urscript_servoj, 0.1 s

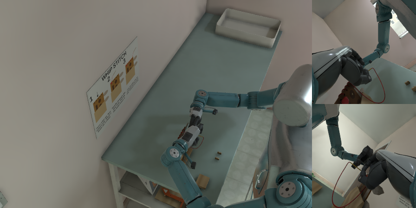R joints 28 33 -22 91 130 -67 -81, 452 -101 170, 3 85 -53, 6 53 85, 0, tips 18 39 106, 19 51 108, 7 45 63. L joints 53 12 -48 82 113 -67 -65, 418 -93 185, -27 -64 -72, 17 71 -69, 8, tips 17 -30 106, 18 -62 108, 7 -44 74. Torso joints 282. Base. Camera 351 828 1339, 19 -66 -72, -96 -27 0
servoj([0.4966, 0.5806, -0.3836, 1.5960, 2.2607, -1.1664, -1.4122]) # right
rq_move(255) # right
set_thumb([0.018, 0.039, 0.106]) # right
set_index([0.019, 0.051, 0.108]) # right
set_middle([0.007, 0.045, 0.063]) # right
servoj([0.9332, 0.2113, -0.8407, 1.4281, 1.9738, -1.1743, -1.1269]) # left
rq_move(233) # left
set_thumb([0.017, -0.030, 0.106]) # left
set_index([0.018, -0.062, 0.108]) # left
set_middle([0.007, -0.044, 0.074]) # left
set_torso([0.282])
set_base([0.000, 0.000, 0.0000])

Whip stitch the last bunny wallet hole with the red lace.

rq_move(254) # right
set_thumb([0.019, 0.044, 0.103]) # right
set_index([0.020, 0.045, 0.105]) # right
servoj([0.8404, 0.1664, -0.7709, 1.3496, 2.0618, -1.2062, -1.2989]) # left
rq_move(242) # left
set_thumb([0.017, -0.032, 0.106]) # left
set_index([0.018, -0.057, 0.108]) # left
set_middle([0.007, -0.044, 0.073]) # left
set_base([0.000, 0.000, -0.0001])
